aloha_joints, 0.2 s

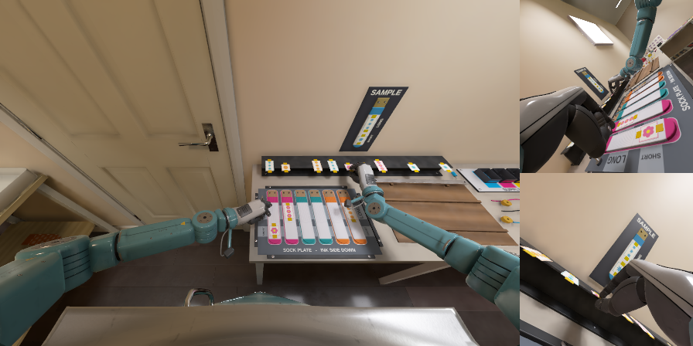R joints 31 46 -61 65 98 37 -26, 596 -391 67, 77 0 -64, 64 -12 76, 0, tips 15 37 125, 16 56 126, 6 44 74. L joints 37 35 -81 99 -35 -8 77, 393 -27 66, 29 -51 -81, -40 70 -59, 0, tips 21 -44 80, 18 -48 124, 6 -44 75. Torso joints 423. Base. Head 0 50. Camera 111 0 626, 64 0 -77, 0 -100 0
[0.643, 0.605, -1.412, 1.733, -0.604, -0.134, 1.346, 0.00, 0.021, -0.044, 0.080, 0.018, -0.048, 0.124, 0.006, -0.044, 0.075, 0.540, 0.796, -1.065, 1.136, 1.706, 0.642, -0.455, 0.00, 0.015, 0.037, 0.125, 0.016, 0.056, 0.126, 0.006, 0.044, 0.074, 0.423, 0.000, 0.000, 0.000, 0.001, 0.872]

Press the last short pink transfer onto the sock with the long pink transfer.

[0.643, 0.605, -1.411, 1.733, -0.604, -0.133, 1.346, 0.00, 0.021, -0.044, 0.080, 0.017, -0.048, 0.124, 0.006, -0.044, 0.074, 0.539, 0.801, -1.062, 1.146, 1.714, 0.640, -0.465, 0.00, 0.015, 0.043, 0.124, 0.017, 0.050, 0.125, 0.006, 0.044, 0.073, 0.423, 0.000, 0.000, 0.000, 0.000, 0.871]
